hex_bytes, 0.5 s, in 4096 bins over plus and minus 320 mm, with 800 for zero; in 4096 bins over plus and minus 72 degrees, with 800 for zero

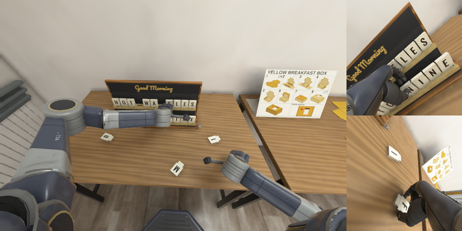R 301 605 234, 35 93 -15, 39 0 92, 22, tips 14 22 124, 15 74 125, 6 44 67, -10 41 60, -21 40 54. L -25 531 493, -2 97 26, -7 25 -96, 22, tips 15 -40 122, 21 -77 125, 4 -77 126, -10 -40 67, -21 -39 59. Base. Camera 1419, 0 72 69, 100 0 0

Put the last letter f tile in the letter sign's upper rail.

7EC8047CC800800800EE08008008008008008008008017E78018087EC7FE8087F08077FB77A7A781B81A8FB80281D80880983880280782A801800800800800800800800800800
